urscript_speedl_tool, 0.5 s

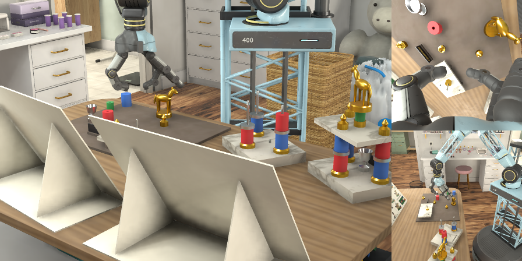R -181 525 1823, -2 100 0, 94 2 33, 40, tips 0 -33 158, 30 124 158, 0 30 160, -30 124 157. Camera 659, -1 34 94, 100 2 0

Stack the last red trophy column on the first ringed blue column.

speedl(in_tool([0.142, -0.114, 0.082, -0.05, 0.00, -0.01]), a=5)
rq_move(187)
set_thumb([0.000, 0.000, 0.000])
set_index([0.000, 0.000, 0.000])
set_middle([0.000, 0.000, 0.000])
set_ring([0.000, 0.000, 0.000])
